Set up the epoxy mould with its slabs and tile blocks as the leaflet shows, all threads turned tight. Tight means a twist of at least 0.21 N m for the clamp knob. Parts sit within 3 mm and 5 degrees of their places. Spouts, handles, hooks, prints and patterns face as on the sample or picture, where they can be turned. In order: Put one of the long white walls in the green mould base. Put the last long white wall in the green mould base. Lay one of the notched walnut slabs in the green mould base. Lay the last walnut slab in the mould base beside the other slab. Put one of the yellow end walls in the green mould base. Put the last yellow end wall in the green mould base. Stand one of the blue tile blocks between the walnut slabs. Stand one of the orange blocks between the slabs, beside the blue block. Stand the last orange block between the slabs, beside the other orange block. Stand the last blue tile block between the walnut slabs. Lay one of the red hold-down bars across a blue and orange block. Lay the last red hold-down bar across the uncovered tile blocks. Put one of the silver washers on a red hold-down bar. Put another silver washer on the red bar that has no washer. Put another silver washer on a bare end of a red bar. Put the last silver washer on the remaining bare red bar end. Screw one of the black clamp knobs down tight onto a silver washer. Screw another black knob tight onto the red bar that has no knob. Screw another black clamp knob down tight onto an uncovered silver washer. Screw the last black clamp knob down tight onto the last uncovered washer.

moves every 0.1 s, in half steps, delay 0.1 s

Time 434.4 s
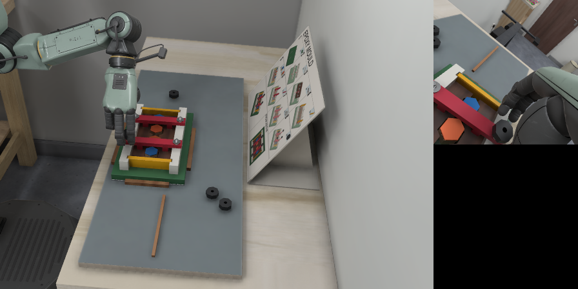C539 R454699497500600500497500400045t518525648i531588650m508590650r487548579e368667535

R506462517500486500500i500501500
R514472537500470500500t501506499i499498500m500497499r500500499
R518484549500458500500t501500500i500499500m500498500r500500501
R517494556500454500500t501507499i500497500m500496499r500500499
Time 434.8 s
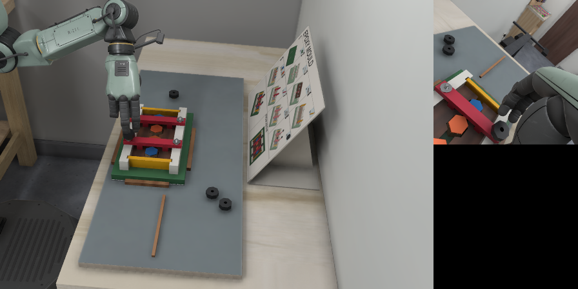C539 R456692502500600500513500401041t519527648i531587650m508588649r487548579e368666536

R519500558500452500500t500497501i500500501m500500501r500500501
R519500556500452500500i500501500
R519500556502452501500i500501500
R521500557503452499500
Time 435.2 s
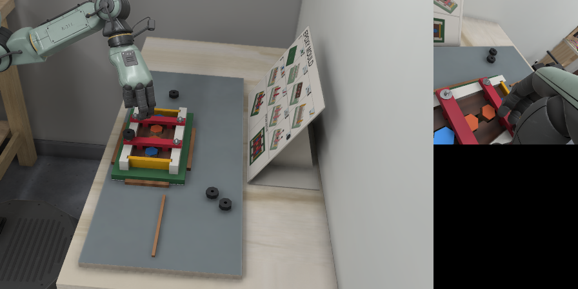C539 R460691515500600499548499412042t519526649i531587650m508587650r487548580e363667537

R521500557501452498500
R519502558500452500500
R519500558502452501500
R521500557503452499500
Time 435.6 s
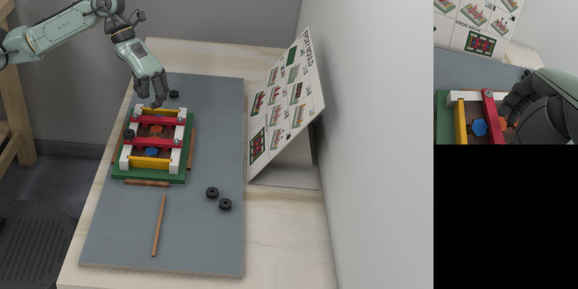C539 R465692528499600499577500436043t519525649i531587650m508587650r487548580e360668538

R521500557503452499500
R519500556503452499500
R519500556503452499500
R521500557501452498500
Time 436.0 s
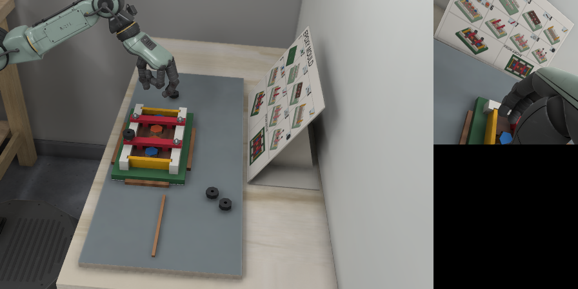C539 R469692540500600499595500468043t519525649i531587650m508587650r487548580e360668538

R521500557500452500500
R519500556502450501500
R521500557503452499500
R521500557502452501500
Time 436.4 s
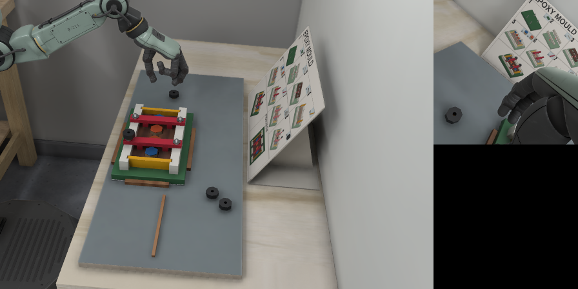C539 R473692553500600499600500506043t519525649i531587650m508587650r487548580e364667538

R519502556502452501500
R520504555502452501500
R518530548502458501500
R516558538502468501500
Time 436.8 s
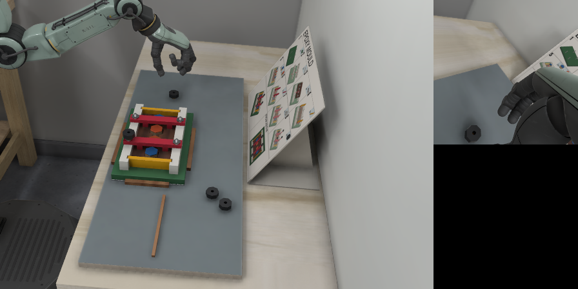C539 R478693566500600499591500541043t519525649i531587650m508587650r487548580e371666539

R509562522503482499500
R502550507503494499500
R498532499
hold
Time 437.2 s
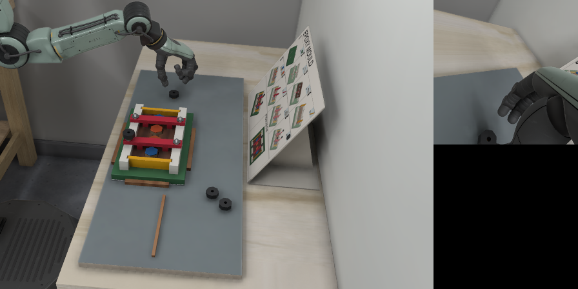C539 R479705570500600500586500552043t519525649i531587650m508587650r487548580e372666540

R500502500500500500500
hold
hold
R500516500
R500534500
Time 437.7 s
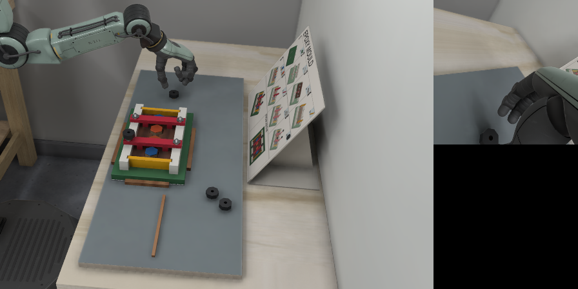C539 R479706570500600500586500552043t519525649i531587650m508587650r487548580e372666540

R498544499
R500542500t500502500m500498499
R500532500t500506500i500496500m500494499
R500518500
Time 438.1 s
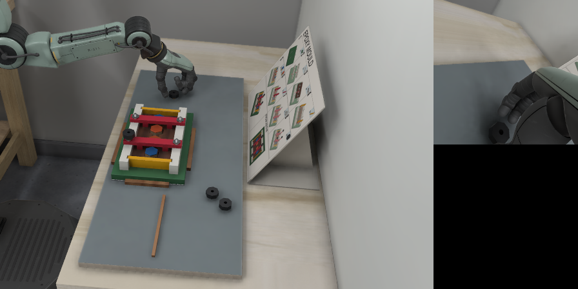C539 R479715570500600500586500552040t519527649i531586650m508585650r487548580e371666539

Rt500506500i500495500m500495500
Rt500505500i500495500m500496500
Rm500496500
Rt500505500i500495500m500496500
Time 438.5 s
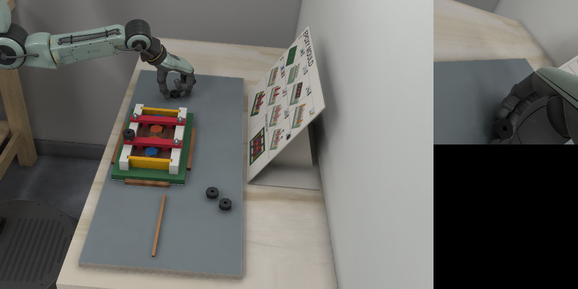C539 R479716570500600500586500552029t519533649i531580650m508580650r487548580e371666539

Rt500500499i500495500m500496500
Rt500501499i500499500m500501500
Rt500507498i499499499m500498499r500500499
Rt501514497i499497499m500496498r500500496
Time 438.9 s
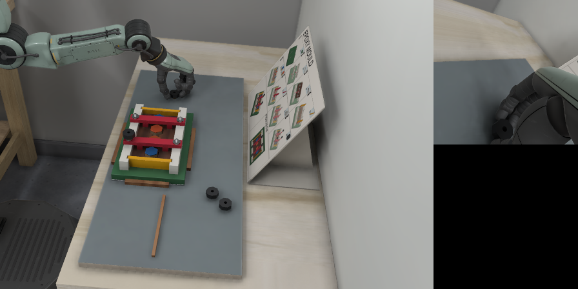C539 R479716570500600500586500552027t519532649i531578650m508578650r487548580e371666539

Rt502517496i499494498m500493498
Ri499493498r500500496
Ri499492498r500500497
R500484500t501514496m499493497r500500497
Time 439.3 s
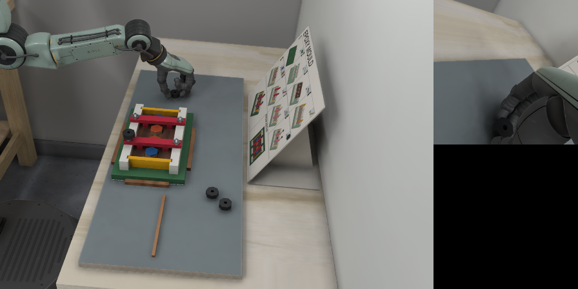C539 R479716570500600500586500552024t520536648i531579650m508578650r487548575e371666539

R498460499t500510498i499494499m500495498r500500497
R498434499t500509498r500501497
R499414497r500501497
R491412479t501512497r500501497
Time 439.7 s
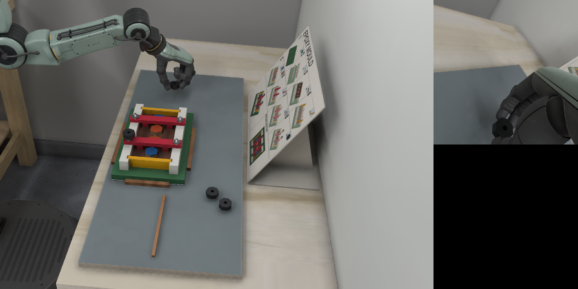C539 R479703570501600500586500551024t520535649i530578650m508577649r487549571e372666540

R479424454t501514497m499494498r500501497
R467452430t501515496i499493498
R458480414r500501498
R454496406499498502500r499502499
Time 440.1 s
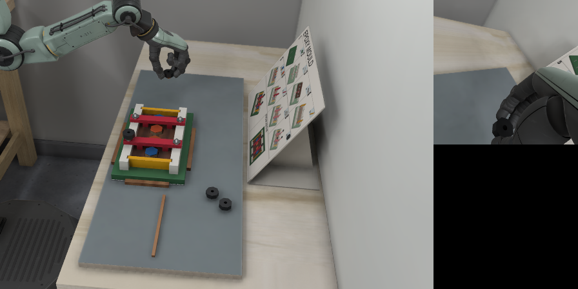C539 R473692558501600500586499551024t520535649i530578650m508577650r487550568e371666538

R455500404
R454502406
R454502406
R455502408
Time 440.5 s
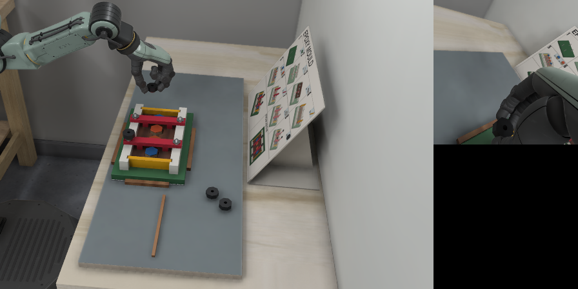C539 R463692537501600500585499552024t520536649i530579650m508578650r486552567e363667534

R458502412
R471512436
R484524464
R493522485
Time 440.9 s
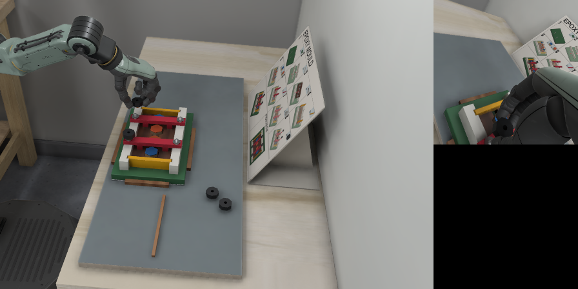C539 R456693521501600500585499552024t520536649i530579650m508578650r486552567e359668532

R498510495
hold
hold
R498508499
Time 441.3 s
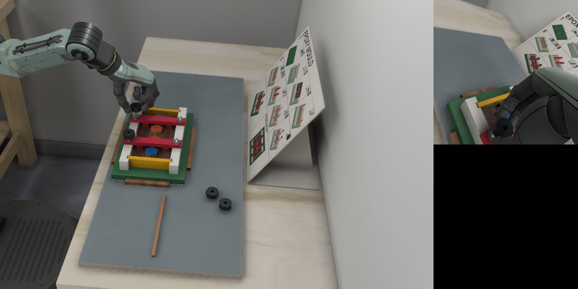C539 R455696520500600500585500552024t520536649i530579650m508578650r486552567e358668532

R497514501
R497516501
R497514501
R500508500
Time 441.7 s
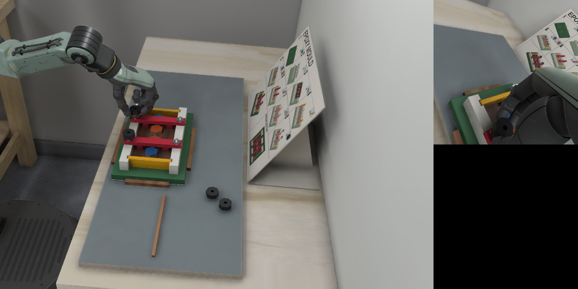C539 R455698520500600500585500552024t520536649i530579650m508578650r486552567e357668533

Rt500514496
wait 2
Rt500507498i500496499m500497499
Rt500501500i500501500m500501500
Rt500499500
Ri500501500m500501500
Rt500499500i500501500m500501500
R502500501i500501500m500501500
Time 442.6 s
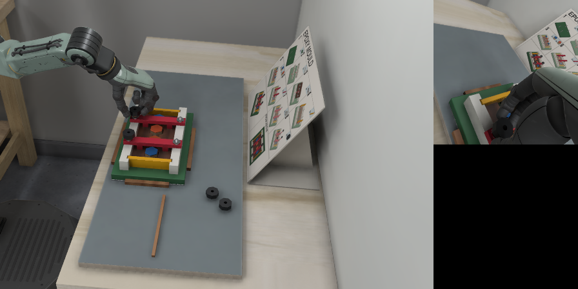C539 R455699520500600500585500552027t520533649i531580650m508579650r486552567e357668533

R505492504t500495500i500505500m500505500r500500501
R510488512t500493500m500505500r500498505
R510490536t500494499i500503500r500499506
R512496554t500497499r500499506
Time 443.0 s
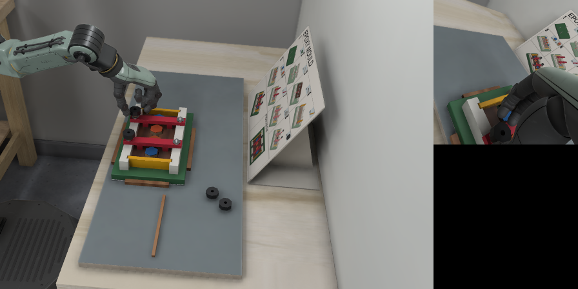C539 R456697522500600499585500552040t519525649i531585650m508583650r486551570e358668533

R532498546t501502499r501499506
R553498524t501506499r501498505
R555500484t499507499r501498504
R542500452t496508499r500499503
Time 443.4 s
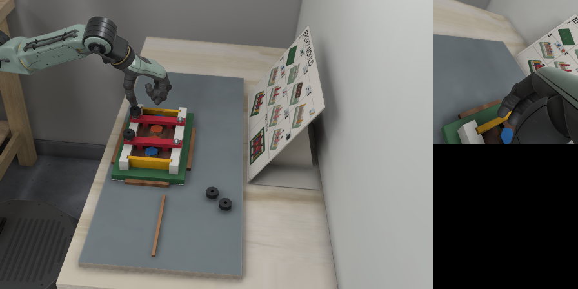C539 R463697530500600499585501552042t525524648i531585650m508584650r487549578e361668533

R506500438t493502500
R467500445t495499501
R444502479t496496501
R441500516
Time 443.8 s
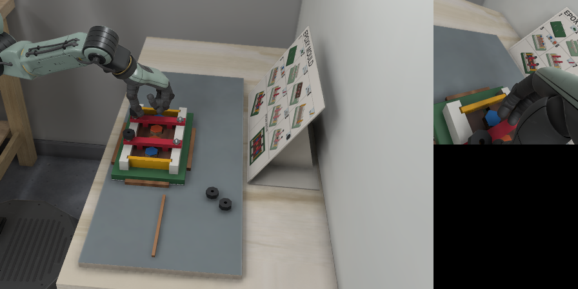C539 R463697519500600500585500552034t517532648i531585650m508584650r487548580e365667530

R463502546t502496501
R496504561t505498501
R533502549t506502501
R557502524t504506500
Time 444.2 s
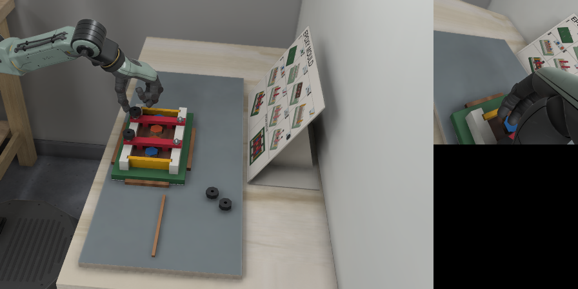C539 R457697528500600499585501552044t518522649i531585650m508584650r487548580e357668534

R557500485t501508500
R541500453t496507499
R505500440t493502499
R470500448501498498500t494498500
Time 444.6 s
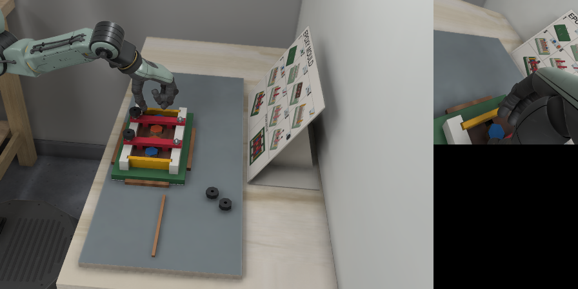C539 R467698524500600499585501552033t523533649i531585650m508584650r487548580e366667531

R446500480t496495500
R441500514t499493501
R463502546t503494501
R490502560t506497501
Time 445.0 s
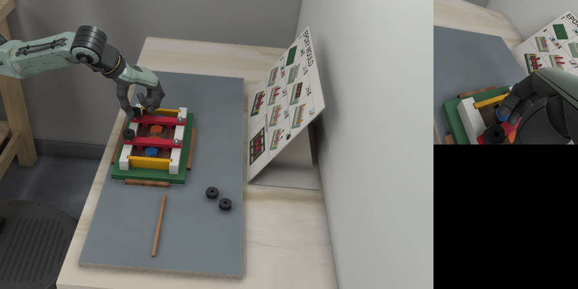C539 R456697523501600500585500553041t514524649i531585650m508584650r487548580e357668533

R503502542t506502500
R507502515t504504500
Rt502503500
Rt500502500
